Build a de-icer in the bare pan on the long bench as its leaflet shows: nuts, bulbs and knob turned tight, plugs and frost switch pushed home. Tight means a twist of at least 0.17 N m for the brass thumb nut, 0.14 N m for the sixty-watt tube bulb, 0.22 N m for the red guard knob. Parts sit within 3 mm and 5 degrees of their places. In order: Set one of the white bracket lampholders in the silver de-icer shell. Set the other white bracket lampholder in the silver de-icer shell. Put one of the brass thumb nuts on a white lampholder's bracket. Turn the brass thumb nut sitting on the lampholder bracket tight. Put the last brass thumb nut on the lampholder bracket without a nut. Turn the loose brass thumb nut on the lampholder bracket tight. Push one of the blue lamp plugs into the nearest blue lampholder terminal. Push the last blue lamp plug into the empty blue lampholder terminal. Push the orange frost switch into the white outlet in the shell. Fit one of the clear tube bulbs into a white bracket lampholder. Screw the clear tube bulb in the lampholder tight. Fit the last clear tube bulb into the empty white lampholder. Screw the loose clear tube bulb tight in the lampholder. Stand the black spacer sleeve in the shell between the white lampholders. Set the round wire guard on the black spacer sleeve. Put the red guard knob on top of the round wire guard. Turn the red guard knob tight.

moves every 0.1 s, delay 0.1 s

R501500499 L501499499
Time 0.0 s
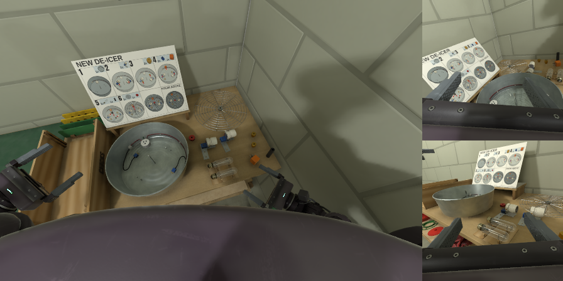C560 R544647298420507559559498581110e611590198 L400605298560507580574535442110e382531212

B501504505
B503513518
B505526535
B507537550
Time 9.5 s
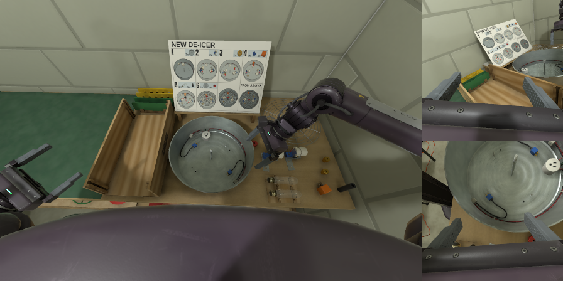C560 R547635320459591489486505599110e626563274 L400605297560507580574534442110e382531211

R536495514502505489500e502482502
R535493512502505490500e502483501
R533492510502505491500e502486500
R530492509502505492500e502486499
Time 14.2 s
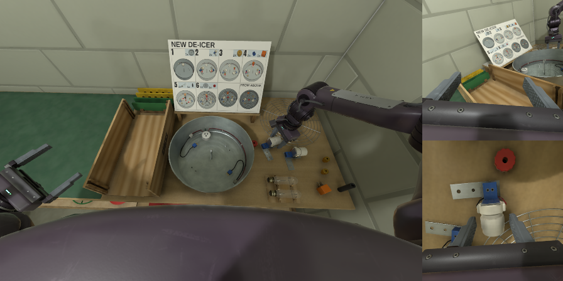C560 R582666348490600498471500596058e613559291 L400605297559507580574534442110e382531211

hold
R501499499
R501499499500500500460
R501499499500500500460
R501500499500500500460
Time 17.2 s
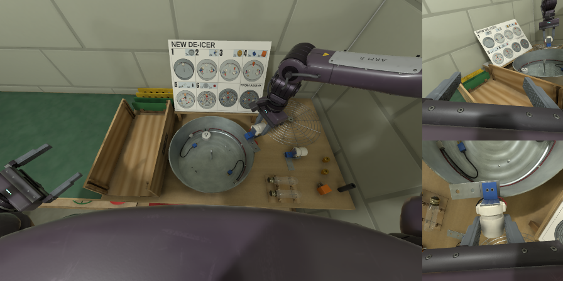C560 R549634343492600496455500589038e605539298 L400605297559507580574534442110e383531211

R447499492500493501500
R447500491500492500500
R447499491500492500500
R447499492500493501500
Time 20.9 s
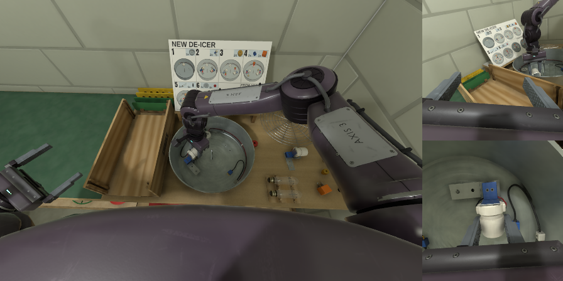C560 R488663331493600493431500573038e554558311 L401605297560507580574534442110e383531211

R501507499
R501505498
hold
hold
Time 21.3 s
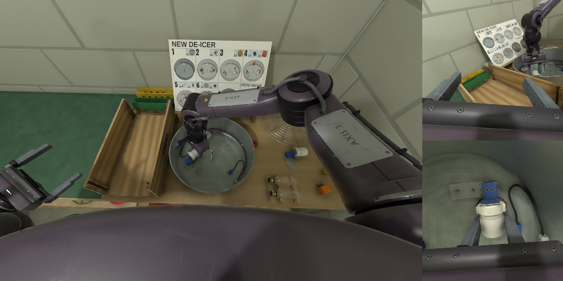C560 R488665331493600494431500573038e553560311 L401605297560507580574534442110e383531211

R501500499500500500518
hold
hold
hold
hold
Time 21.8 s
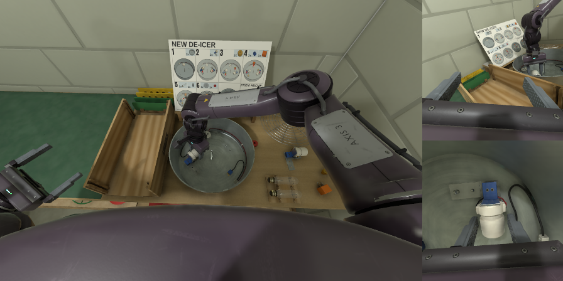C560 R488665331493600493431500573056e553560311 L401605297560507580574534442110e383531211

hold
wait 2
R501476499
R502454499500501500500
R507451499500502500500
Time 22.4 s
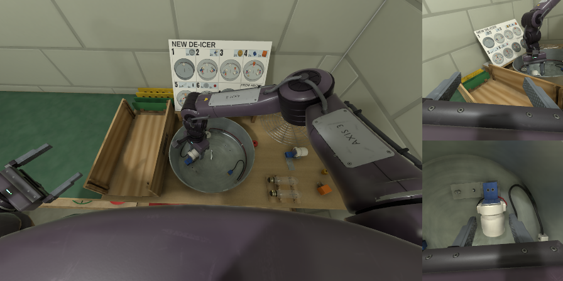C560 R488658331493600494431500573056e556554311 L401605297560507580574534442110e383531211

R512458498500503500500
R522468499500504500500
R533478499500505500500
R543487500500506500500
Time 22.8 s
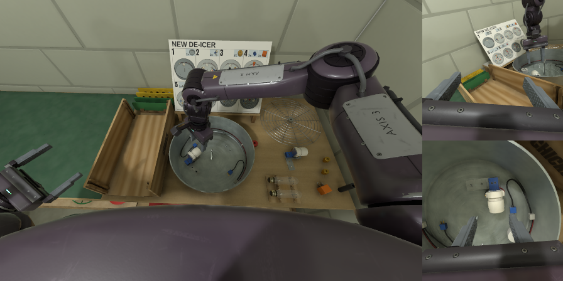C560 R495642331493600494435500576056e568545312 L401605297560507580574534442110e383531211

R549494500500507500500
R552498499499508500500
R553499499499509500500
R553499500500509500500
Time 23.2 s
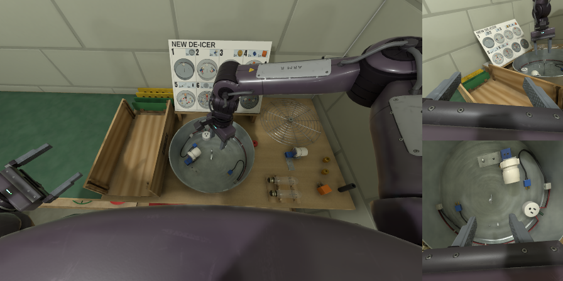C560 R516639332492600495445500583056e589544307 L401605297560507580574534442110e383531211

R554500500500508500500
R554500499500508500500
R554500499500508500500
R554500500500508500500
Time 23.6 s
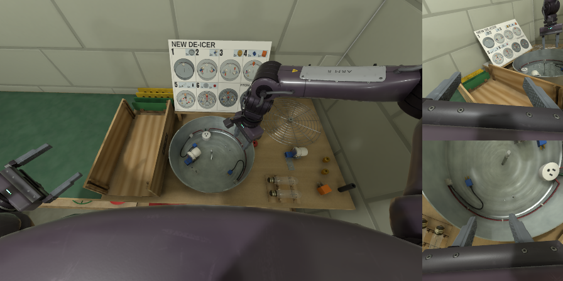C560 R540639332491600496456499590056e607544297 L400605297560507580574534442110e383531211

R554500500500508500500
R553499500500508500500e525497474
R553499500500508499500
R553500500500508500500
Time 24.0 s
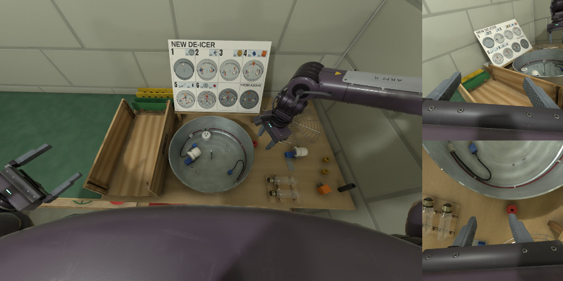C560 R563639333490600498468499595056e620543284 L400605297560507580574534442110e382531211

R554500499500508500500
R554500499500508500500
R553500500500508500500
R551501500500508500500
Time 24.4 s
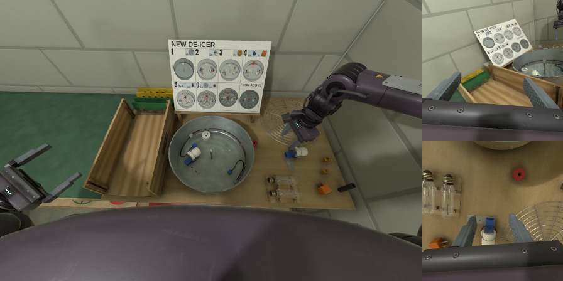C560 R587639333490599499480499598056e628544272 L400605297560507580574534442110e382531211

R546504500500508500500
R537510500500507500500
R527515500500505500500e500503499
R515519499500503499500e498503504
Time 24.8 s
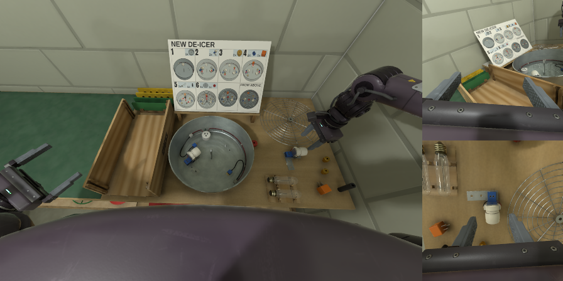C560 R606643334489599499491500600056e630546268 L400605297560507580574534442110e382531211

R505520500500502499500e498503507
R500515499
R499509499500501500500
R500504499
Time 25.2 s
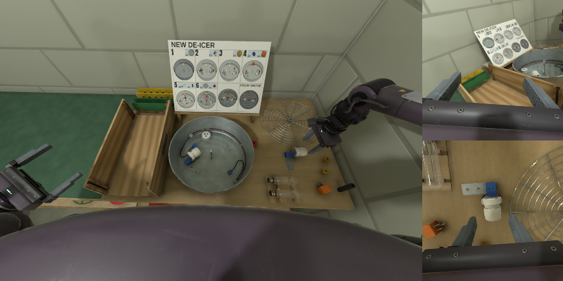C560 R608651334490599499493500600056e629548270 L400606297560507580574534442110e382532211

hold
hold
hold
R500511498
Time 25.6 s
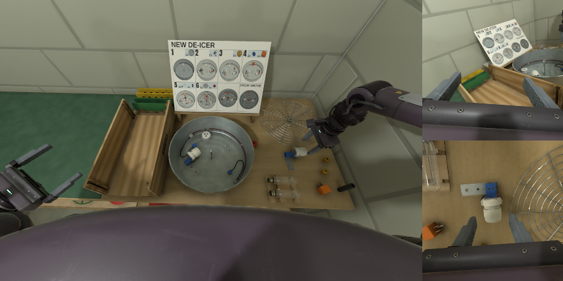C560 R608652334490599499494500600056e629548270 L400605297560507580574534442110e382532211

R500523498
R501528498
R501526499
R500520499
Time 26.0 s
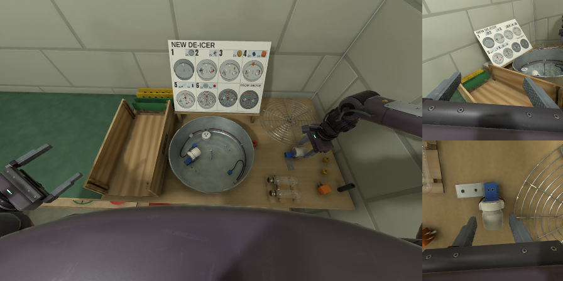C560 R608663333490599499494500600056e627552273 L400605297559507580574534442110e382531211

R500513499501500500500
hold
hold
R500499499
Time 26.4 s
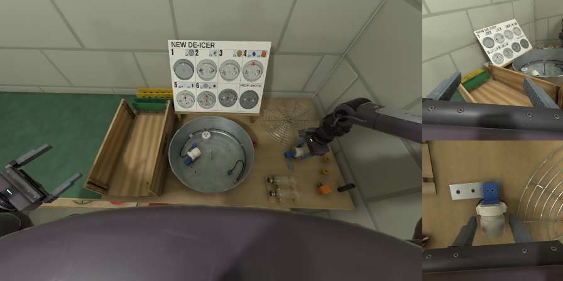C560 R608667333490599500494500600056e627553274 L400605297560507580574534442110e382531211

R500500499
hold
hold
R500499499500500500460
R500499499500500500460
R500499499500500500460
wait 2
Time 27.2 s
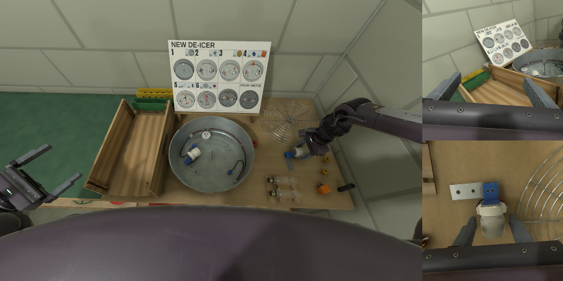C560 R608667333490599500494500600056e627553274 L400605297560507580574534442110e382531211

R500500499500500500460
R500500499500500500461
hold
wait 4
R500476499500502500500
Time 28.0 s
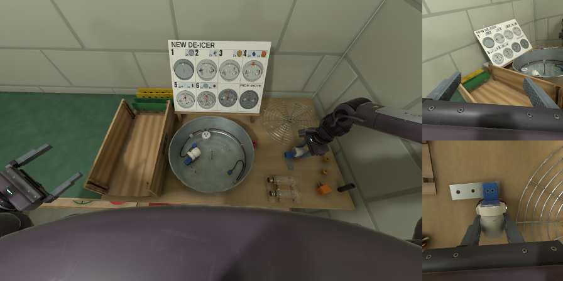C560 R608667334490599499494500600038e627553274 L400605297560507580574534442110e382532211

R500452499500505500500
R498444499500507500500
R494449497499508499500
R486458497499513499500
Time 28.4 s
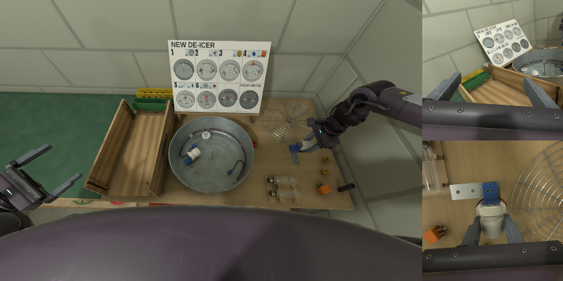C560 R607645333490600500504500600038e630547267 L400605297560507580574534442110e382532211

R477468497498520499500
R467478495498526498500e498493504
R458487493499531498500e494494511
R452493492499535498500
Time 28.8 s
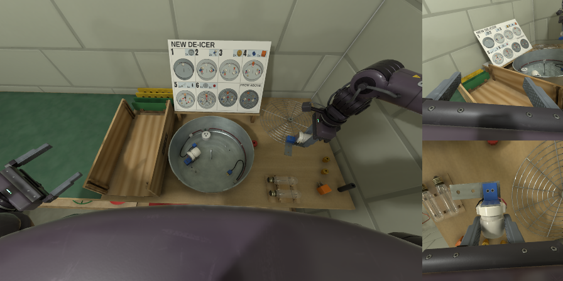C560 R593635331494600501541501591038e630544267 L400605297560507580574534442110e382531211

R448497491499538499500
R446500491499540499500
R446499492500540499500
R447499491501540499500e475491534
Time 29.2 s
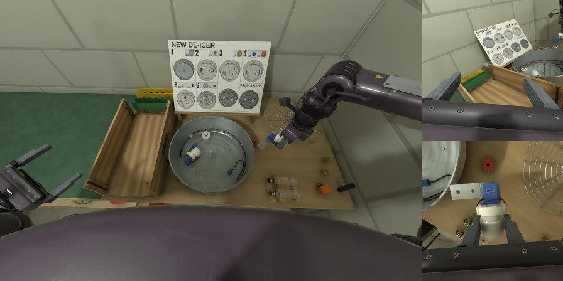C560 R569635328498600503585500552038e624545279 L400605297559507580574534442110e382531211

R447499491501540499500e469487537
R447499491501540499500e463487538
R447499491502539499500e458488537
R449499492502539499500e454490534
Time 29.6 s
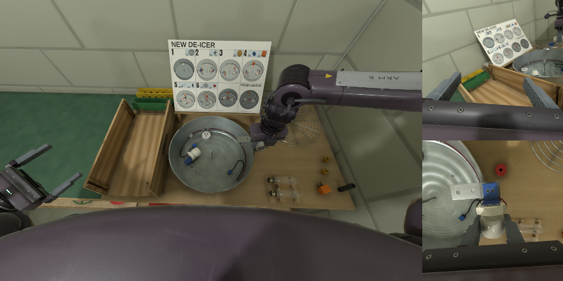C560 R545634324503600505600498494038e607539296 L400605297559507580574534442110e383531211

R450500491502539500500e450492530
R456505492503535500500e453495524
R463509493503529500500e459505519
R473515495503523501500e467514514
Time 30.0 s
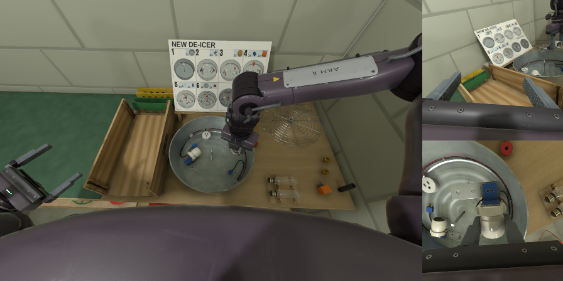C560 R525637321507600506583498444038e587538307 L400605297559507580574534442110e383531211

R481521496502517501500e475517510
R490528497501511501500e482519507
R497531499501506500500
R501528499501504500500
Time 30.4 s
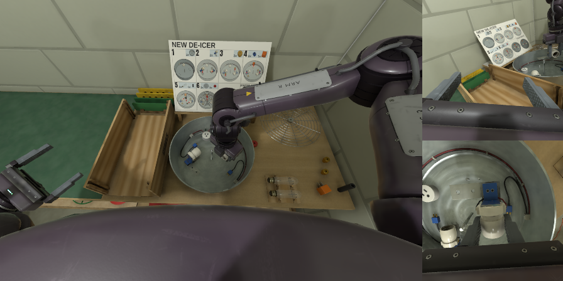C560 R519650320508599507571499430038e579546310 L401606297559507580574534442110e383531211

R501524499
R501516499501501500500
R501509499
hold
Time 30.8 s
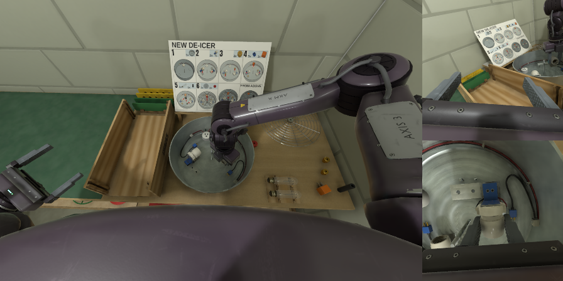C560 R519658320508599508569500428038e578552310 L400606297560507580574534442110e383532211

R501500498
hold
R501499499
R502500500
R505502504
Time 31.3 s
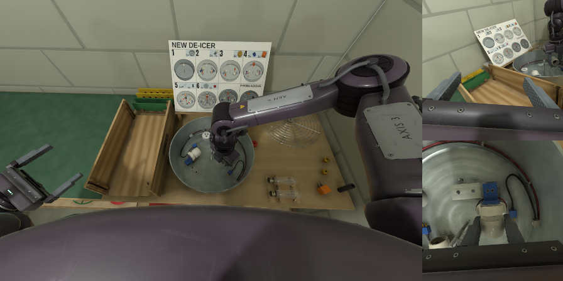C560 R519658320508599508569500428038e578552310 L400606297559507580574534442110e383532211

R509504507
R510505508
R509505507
R506502504
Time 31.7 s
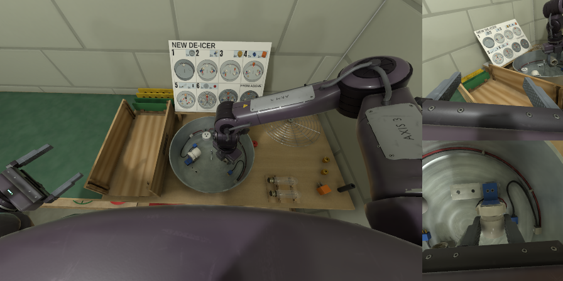C560 R523660323508599507569500428038e580553310 L400606297560507580574534442110e383532211

hold
R501499499
hold
hold
R501501499
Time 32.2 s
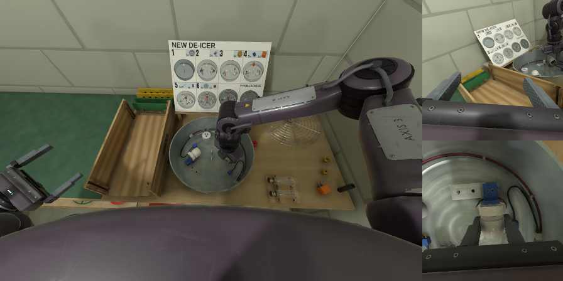C560 R524661324508599508569500428038e580553310 L400606297560507580574534442110e383532211

R501503499
R501504499
R500503499
R500502499
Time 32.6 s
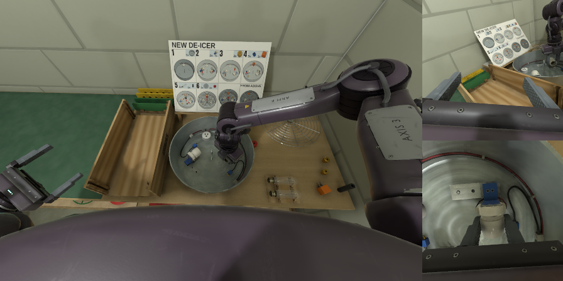C560 R524663324508599508569500428038e580554310 L400606297560507580574534442110e383532211

hold
R501499499
hold
R501499499
R501503499
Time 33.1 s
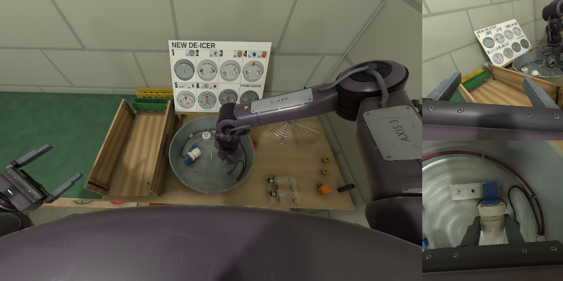C560 R523663324508599507569500428038e580554310 L400606297560507580574534442110e383532211

R501507499
R501507499
R501505499
hold
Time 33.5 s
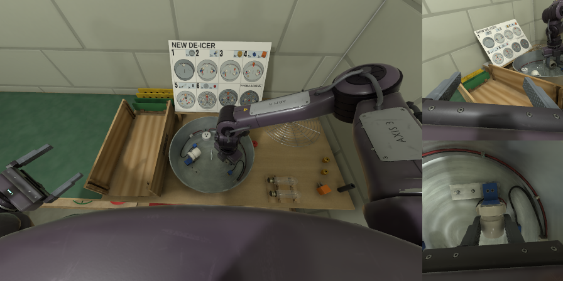C560 R524666324508599507569500428038e579556310 L400606297560507580574534442110e383532211

hold
R501501499500500500518
hold
hold
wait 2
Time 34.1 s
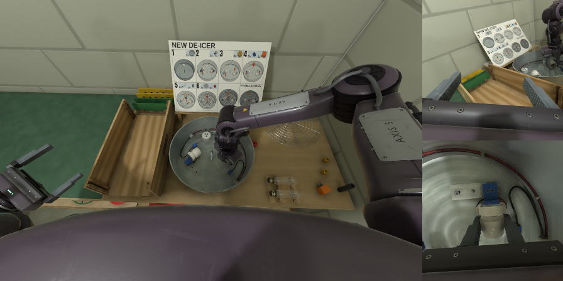C560 R524666324508599507569500428050e579556310 L400606297560507580574534442110e383532211

hold
hold
hold
R501475499500499500500e503482501
R502453499500497500500
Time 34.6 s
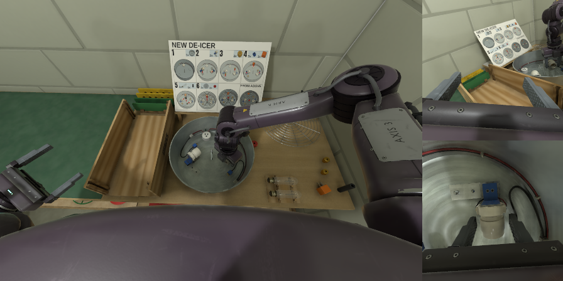C560 R524665324508599507570500428056e580553310 L400606297559507580574534442110e383532211

R507450500499495500500
R513456501498492499497
R524467504498487498500
R534478507497483498500
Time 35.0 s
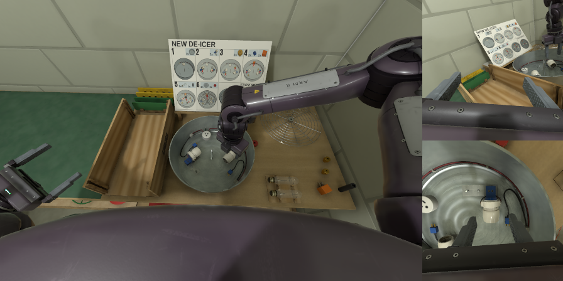C560 R527643325508599507577498436056e588540307 L400605297560507580574534442110e383531211

R544489509497480498500e529484485
R550495510497477498497
R553498510496475498500
R554499511496474498500
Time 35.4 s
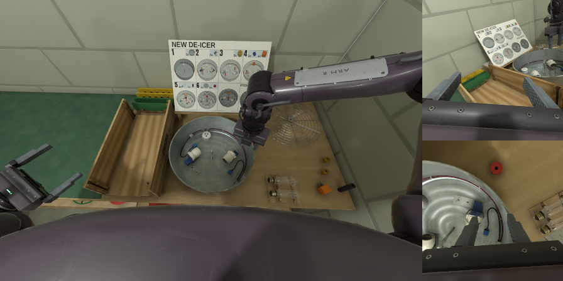C560 R547640329509599505593493464050e602535299 L400605297560507580574534442110e383531211

R555499511496474498500
R555500510496474497497
R554500508496474498500
R554500505496474498500e523506479
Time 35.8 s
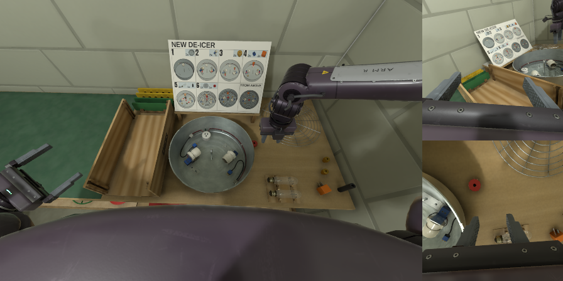C560 R571640335511599502599489504047e613533290 L400605297560507580574534442110e382531211

R554500499496474498500e524511477
R554503494495474498497e523510475
R553508491495473499500e520511476
R552513489495473499500e519516476
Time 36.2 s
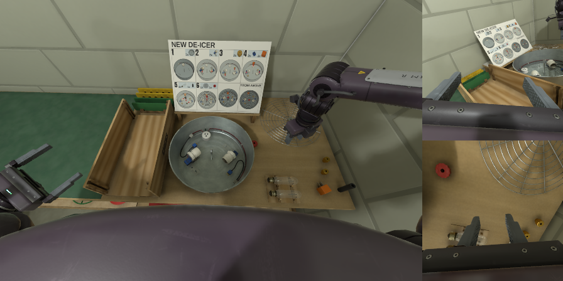C560 R594641334513599500589489543044e623538278 L400605297560507580574534442110e382531211

R551517488495473499500e515519480
R550521488494472499500e512518482
R549522489494472499500e509515485
R548521489495473499497e507515488
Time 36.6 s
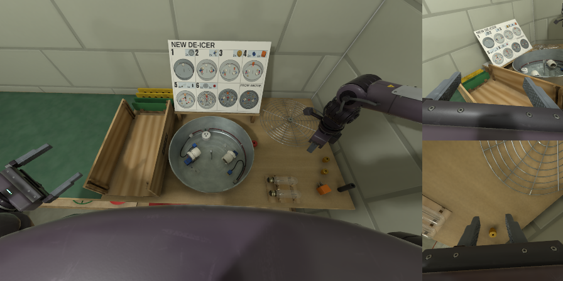C560 R617649330514599497563493577044e629546270 L400605297560507580574534442110e382531211

R542518491496476500500e505513491
R534516492496480500500e503510496
R523510494497486499500
R514505496498491499500
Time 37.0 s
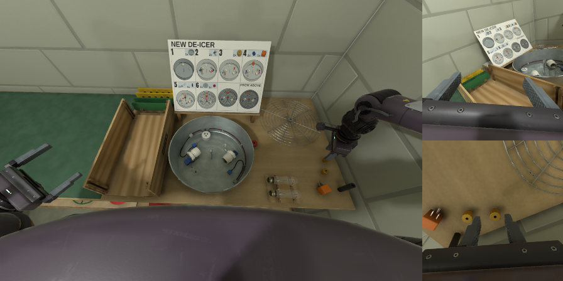C560 R634657326516599495534499594041e630550267 L400605297559507580574534442110e382531211

R506502498
hold
hold
hold
